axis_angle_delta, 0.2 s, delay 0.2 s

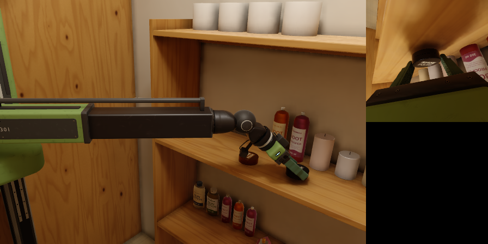R 783 749 38, 53 54 -65, -71 70 0, 72. Camera 1060 -127 510, -63 70 -35, 74 67 1

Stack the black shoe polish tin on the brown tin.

position: -0.6 0.0 0.6; rotation: 0.51 -0.47 0.72 0.4; gripper: 6.0
